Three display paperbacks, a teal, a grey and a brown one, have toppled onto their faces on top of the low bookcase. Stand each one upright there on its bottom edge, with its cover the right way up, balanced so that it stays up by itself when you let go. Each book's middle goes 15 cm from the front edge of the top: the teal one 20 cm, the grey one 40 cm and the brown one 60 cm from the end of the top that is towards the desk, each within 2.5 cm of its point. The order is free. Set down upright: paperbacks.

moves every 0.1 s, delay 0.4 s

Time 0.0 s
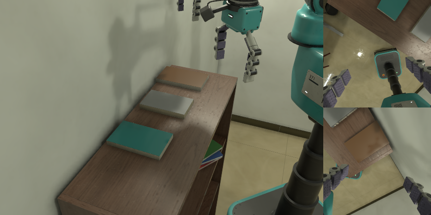C535 R516599541500600500460500591116e612491534 L539590415500600500460500591116e637496441

R502498499 L502498499
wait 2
Re499504500 Le499505500
R501498500
Re502509500 Le500510500
Re503510499 L501498500e501511500
R502498500e505513499 Le502514500
Re506514499 Le502514500
Re506515499 Le503516500
Re506517499 Le503517501
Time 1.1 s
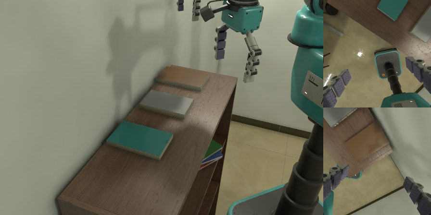C535 R516598541500600500460500591116e612492534 L539589415500600500460500591116e638497442

Re506519499 Le503519501
Re507520499 Le503521501
Re507522499 L502498499e503523501
Re507523499 Le503524500
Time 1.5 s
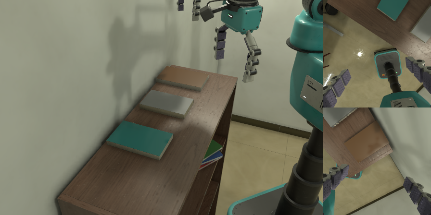C535 R516598541500600500460500591116e615497534 L539590415500600500460500591116e639501442

R502497499e507524499 Le502525500
Re506525499 L502498500e502525500
Re505525499 Le501526500
Re504525499 Le500526500
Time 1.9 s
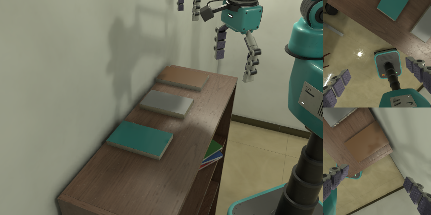C535 R516598541500600500460500591116e618503534 L539589415500600500460500591116e641508442

Re503525500 Le499526500
Re503525500 Le499526500
Re502525500 Le498527499
Re501526500 Le497527499
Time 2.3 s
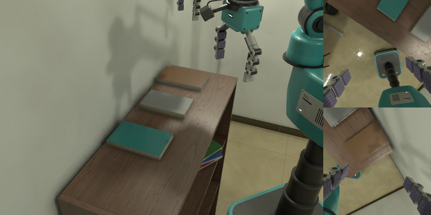C535 R516598541500600500460500591116e621512534 L539589415500600500460500591116e642516443

R501499500e501526500 Le497528499
Re500526500 Le496528499
Re500526500 Le495528499
Re499526500 Le494528498
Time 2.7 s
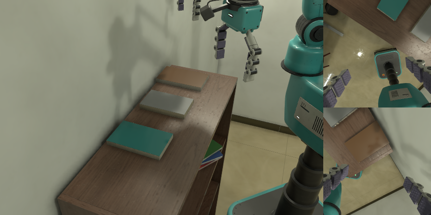C535 R516598541500600500460500591116e622520534 L539589415500600500460500591116e643525443

Re499526500 Le494529498
Re498526500 Le493529498
Re498526500 Le492529498
R502499499e497526500 Le491529498
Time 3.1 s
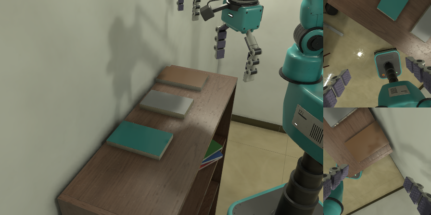C535 R516598541500600500460500591116e623529534 L539589415500600500460500591116e642534443

Re496526500 Le490530497
Re495526500 L501500499e489531497
Re495523500 Le489528497
Re495519500 Le490523497
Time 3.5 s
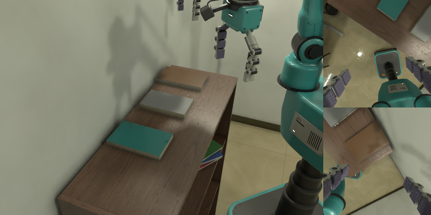C535 R516598541500600500460500591116e623538534 L539589415500600500460500591116e641544442

Re495515500 L502499500e491519498
Re496513500 Le492516498
Le493514498
hold
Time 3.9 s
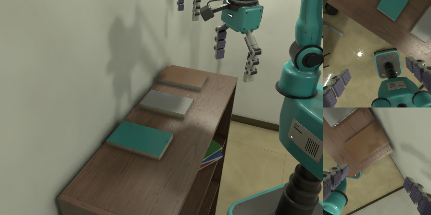C535 R516598541500600500460500591116e623547534 L539589415500600500460500591116e637554441

R501500500e497506500 Le495509498
hold
hold
hold
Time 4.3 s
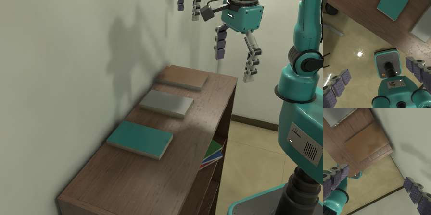C535 R516598541500600500460500591116e622552534 L539589415500600500460500591116e635559441

R502498499
hold
hold
L495506501500499501500
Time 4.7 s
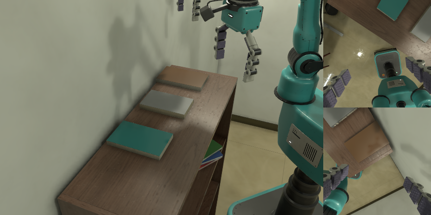C535 R516599541500600500460500591116e621553534 L539589415500600500460500591116e634561441

L487513502499499502500
L473526505498498504500
L461536507497497505500
L452545509497496507500
L448549510496496507500
L446551510496496508500
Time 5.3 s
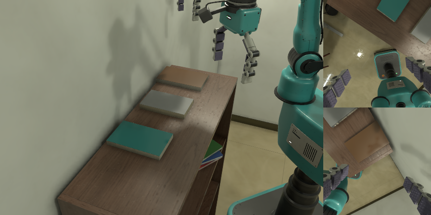C535 R516598541500600500460500591116e621553534 L537591415499600500459500591116e634561441

L446551511496496508500
L446551511497496508500
L446551511497496508500
L446550510497496508500
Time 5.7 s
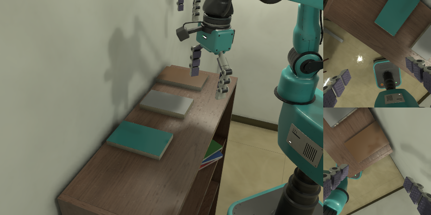C535 R516598541500600500460500591116e621553534 L524604417494600496456501590116e628565442

L447550510496496508500
L448548510496496508500
L452545509496496508500
L462536507497497506500
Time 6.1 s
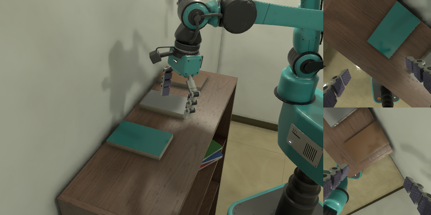C535 R516598541500600500460500591116e621553534 L502624421485598491451501587116e617572443

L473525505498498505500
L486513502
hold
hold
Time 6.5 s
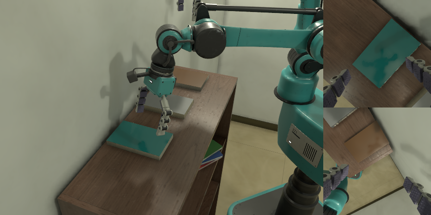C535 R516598541500600500460500591116e621553534 L486640424479597485447501585116e605585444

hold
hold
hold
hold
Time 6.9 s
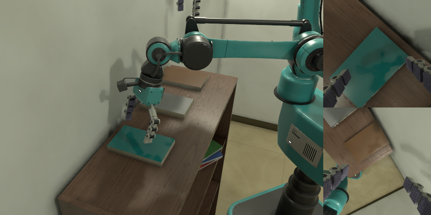C535 R516598541500600500460500591116e622553534 L476649425474595482445500583116e600592445

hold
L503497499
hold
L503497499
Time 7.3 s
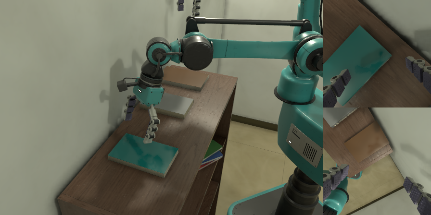C535 R516599541500600500460500591116e621553534 L476649426474595482445500583116e600591445

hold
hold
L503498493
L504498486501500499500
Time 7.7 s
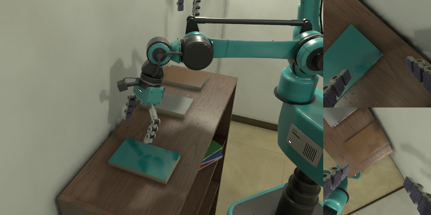C535 R516599541500600500460500591116e621553534 L476649425474595482445500583116e600591445

L507498473502499498500
L509498463503499497500
L510499456503499496500
L510499456502500496500
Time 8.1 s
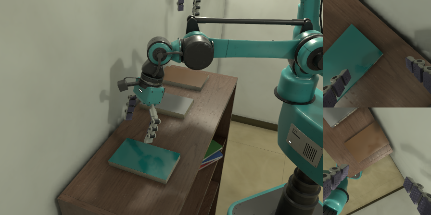C535 R516599541500600500460500591116e621553534 L476648425474595482445500583116e600591445

L509499464502500497500
L507499473501500498500
L505498485
hold
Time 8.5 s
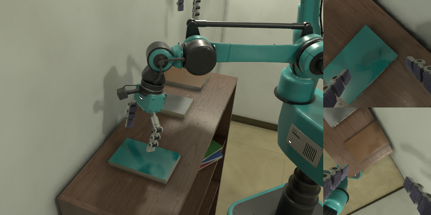C535 R516598541500600500460500591116e621553534 L479648414477596485444500583116e600592440

hold
hold
L502502500
L502507499
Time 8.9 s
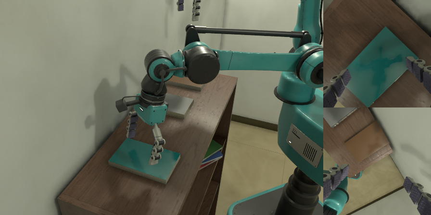C535 R516598541500600500460500591116e622553534 L481649404480597487444500583116e598596435

L502512499
L502515499
L502514500
L503511500500499500500
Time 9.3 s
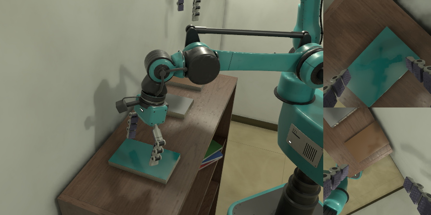C535 R516599541500600500460500591116e621553534 L481649404480597487444500583116e599596435

L505506498500496500500
L507502496500492500500
L512502493500485500500
L516502490500478500500
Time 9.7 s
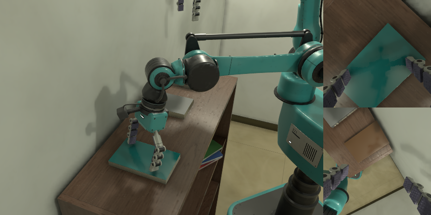C535 R516599541500600500460500591116e621553534 L481654404480597487444500583116e599595435

L521501487500472499500
L522501486500470499500
L522501486500469499500
L523501487500469500500
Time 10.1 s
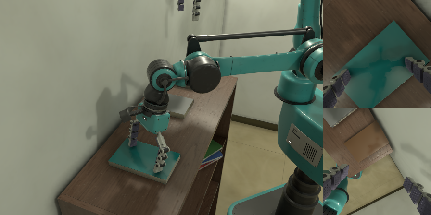C535 R516598541500600500460500591116e621553534 L484655403481597485435500576116e600593435

L523501487500468500500
L524501487500468500500
L524501488500468499500
L524501488500469499500
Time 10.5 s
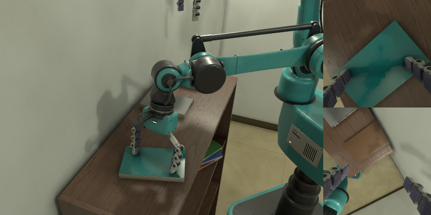C535 R516599541500600500460500591116e621553534 L491655399488597480413500550116e603589435

L524501488500469499500
L524501488500469500500
L524501489500468500500
L523501489500468500500
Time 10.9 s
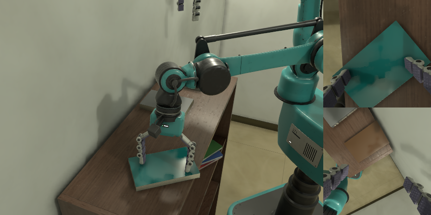C535 R516598541500600500460500591116e621553534 L498655395496597477401500515116e605586435

L522501490500469499500
L521501490500472499500
L517501492500477500500
L513501494500483500500
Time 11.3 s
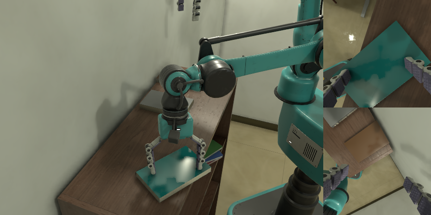C535 R516598541500600500460500591116e621553534 L506655392504597478402499478116e607584434

L508501496
hold
hold
L503496498
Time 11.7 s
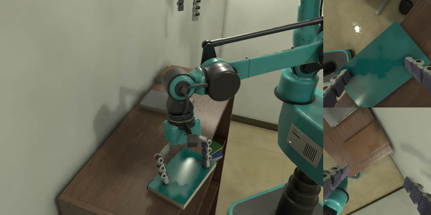C535 R516598541500600500460500591116e621553534 L513655389511597480414499449116e608583432

L504490497
L507482493501502503500
L510477491501505508500
L513481489502510517500
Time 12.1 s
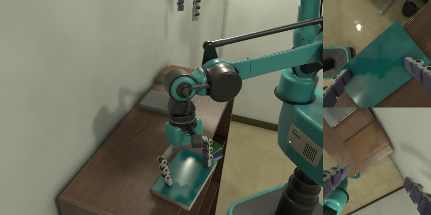C535 R516599541500600500460500591116e621553534 L514655389512597481417499445116e609583432

L515488489503515524500
L514497490504519530500
L513503493504521533500
L512506495504521534500
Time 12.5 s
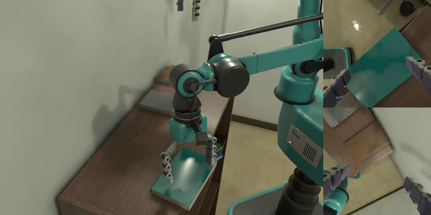C535 R516599541500600500460500591116e621553534 L516650387507598481415496447116e612580431

L512507496505521534500
L511507496505521534500
L511508496505522535500
L510508497504522535500
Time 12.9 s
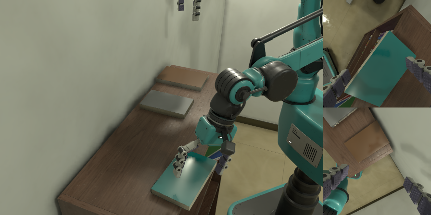C535 R517598541500600500460500591116e621553534 L519649384474596486411471464116e632564433

L509508498504522535500
L507507498504522534500
L506506499505522534500
L504505500505522534500
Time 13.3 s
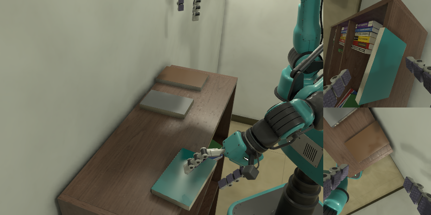C535 R516598541500600500460500591116e621553534 L523653383433574504427434485116e643559432

L502504501505522534500
L498503503504521531500
L494503505503519527500
L491502507502514520500
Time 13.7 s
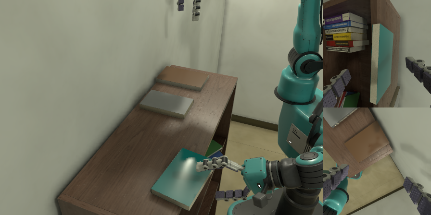C535 R516598541500600500460500591116e621553534 L526656382412541526457410498116e639564420

L492501506502509513500
L495499505
hold
hold
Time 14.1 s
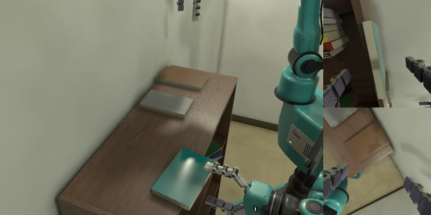C535 R516598540500600500460500591116e621553534 L525657383411510545489401501116e629580404

hold
hold
hold
hold
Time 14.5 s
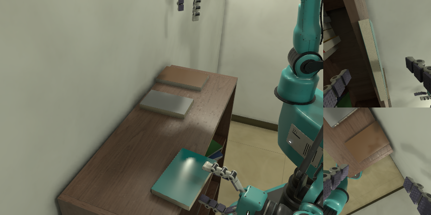C535 R516598540500600500460500591116e621553534 L523658384415500552500400500116e624587400

L500498501
L500498502
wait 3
L501499500500500500460
L501499500500500500460
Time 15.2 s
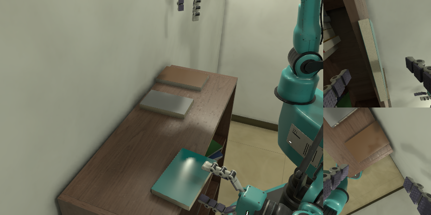C535 R516598541500600500460500591116e621553534 L522658385415500552500400500116e624587400

L501499500500500500460
hold
L501498501500500500460
L501498501500500500460
L501498501500500500460
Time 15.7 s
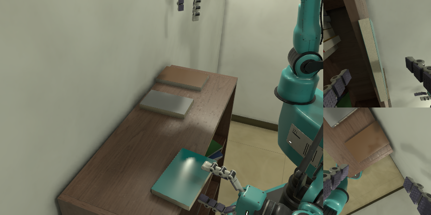C535 R516598541500600500460500591116e621553534 L522658385415500552500400500111e624587400

L501498500499500500460
L501498500499500500460
L501498500500500500464
hold
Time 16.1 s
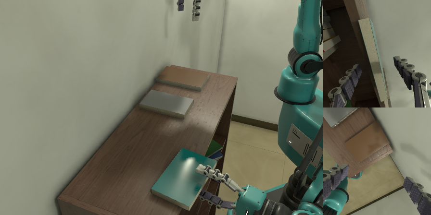C535 R516598541500600500460500591116e621553534 L522658385415500552500400499070e624587400

hold
hold
L500495501499500501500
L499491501498500501500
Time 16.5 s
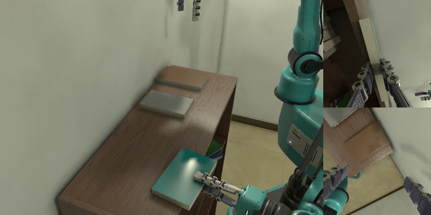C535 R516598541500600500460500591116e621553534 L522658385415500552500400500017e624587400

L496483503493500504500
L493477506488499507500
L487472509480498511500
L483471511475498513500
L481471512472498515500
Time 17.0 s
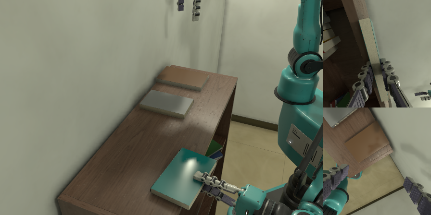C535 R516598540500600500460500591116e621553534 L522657385415500552500400501016e624586401

L481472512471498515500
L481475512471497515500
L481477512471497515500
L480479512471497516500
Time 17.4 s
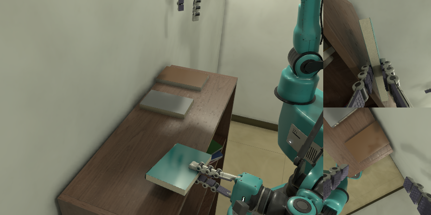C535 R516598541500600500460500591116e621553534 L518649387414503551509403521016e626581406

L480482512471498516500
L480486512471498515500
L481490512470498515500
L481494512470498515500
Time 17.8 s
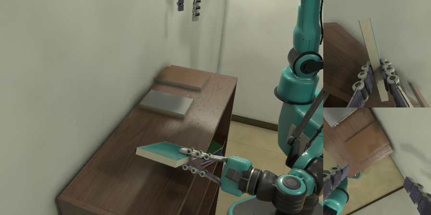C535 R516598541500600500460500591116e621553534 L511642390412506547521416550016e628575412

L481497512470498515500
L481499511472498515500
L482501510474498514500
L486501508479498511500
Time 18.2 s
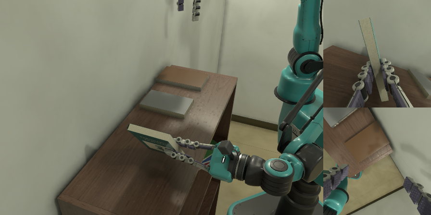C535 R516598541500600500460500591116e621553534 L503636395410507542533448579016e627573417

L491501506485498508500
L496499503491499505500
hold
hold
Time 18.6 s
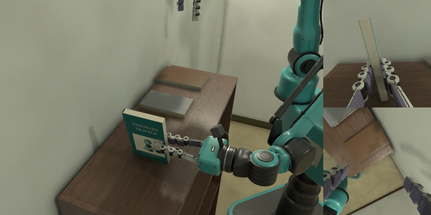C535 R516598541500600500460500591116e621553534 L496636398408506538536484592016e625573419

hold
hold
hold
L502498500
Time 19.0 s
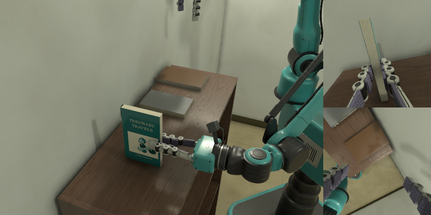C535 R516598541500600500460500591116e621553534 L493637400407505536536500593016e623574420

L503498500
hold
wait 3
L501499500
L501501500
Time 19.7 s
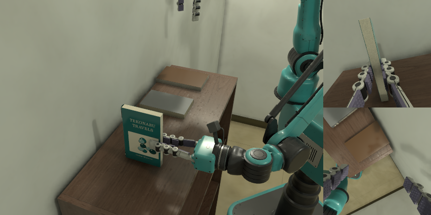C535 R516598541500600500460500591116e621553534 L493637400407505536536500593016e623574420

L501503500
L501504500
L501504500
L501504500
L502504500
L501498500
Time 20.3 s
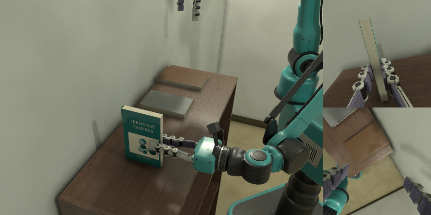C535 R516598541500600500460500591116e621553534 L493638400407505536536500593016e623574420

L501498500
hold
hold
hold
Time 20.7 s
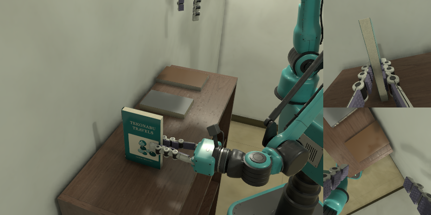C535 R517598541500600500460500591116e621553534 L493639400407504536536500593016e622575419

hold
L502498500500500500540
L502498500500500500540
L502498500500500500540
L501498500500500500540
L501499500500500500540
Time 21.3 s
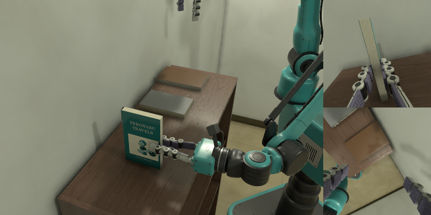C535 R516598541500600500460500591116e621553534 L493639400407505536536500593016e622575420

L501499500500500500540
L501499500500500500540
L501498500500500500520
hold
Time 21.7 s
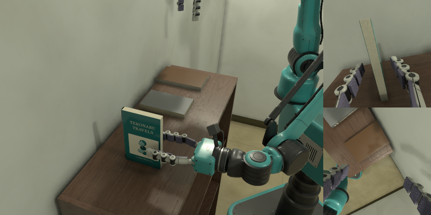C535 R516598541500600500460500591116e621553534 L493639400407505536536500593065e622575420

hold
L503498500
L509498497
L517498495
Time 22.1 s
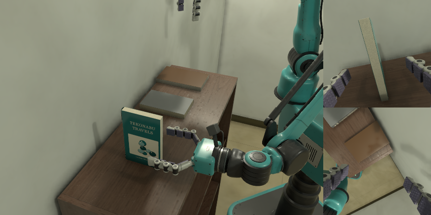C535 R516598541500600500460500591116e621553534 L493639400407505536536500593116e622575420

L531498497499501499500
L542499503497503498500
L549500519492508495500
L548503535488512492500
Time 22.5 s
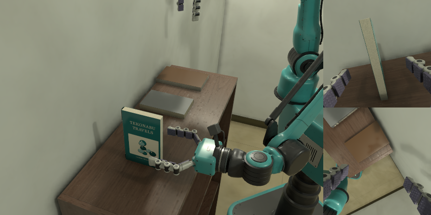C535 R516599541500600500460500591116e621553534 L494639399407505536536500593116e623575420

L541505550483517487500
L533507561479520484500
L523508567477523482500
L515508570476523482500
